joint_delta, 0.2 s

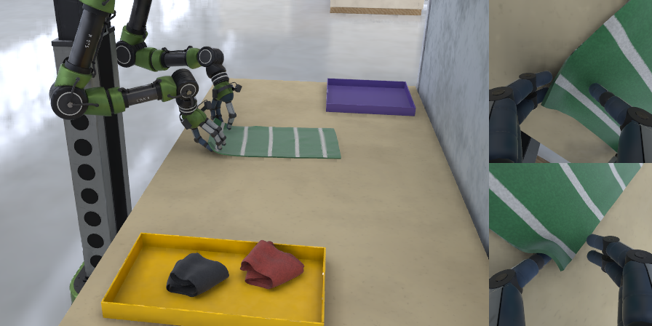R joints -28 -32 129 17 -87 54, 323 -98 830, 59 0 -81, 69 -52 50, 40, tips 0 -29 145, 12 28 146, -12 28 147. L joints -18 -29 128 19 -63 150, 316 112 829, 0 0 -100, 71 -70 0, 46, tips 0 32 145, 12 -31 147, -12 -32 147. Torso joints 638. Base. Camera 639 -1762 1571, -12 90 -43, 99 13 0

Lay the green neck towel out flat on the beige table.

R511490512511497501502t500499500i500500500m500501500 L508490505515497474501t500501500i500500500m500500500 B500500500
